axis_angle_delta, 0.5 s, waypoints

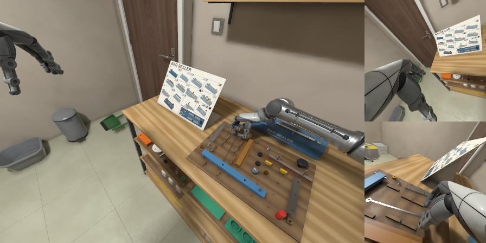R 671 -244 43, -16 18 -97, 64 77 3, 4, tips 17 36 123, 18 66 124, 7 47 80, -11 43 71. L 473 399 414, 0 0 -100, -100 0 0, 104, tips 9 10 133, 25 -112 135, 6 -113 135, -11 -113 131. Base. Camera 139 6 568, 76 5 -65, 6 -100 0

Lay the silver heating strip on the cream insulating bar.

right position: 0.2 -0.2 -3.1; rotation: 0.32 0.32 0.89 2.8; gripper: 0.4; thumb: 0.0 -0.1 -0.1; index: 0.0 0.0 0.0; middle: -0.1 0.0 0.0; ring: 0.0 0.0 -0.1
left position: 0.0 0.0 0.0; rotation: -0.47 0.88 -0.06 0.1
base: 0.0 0.0 0.0
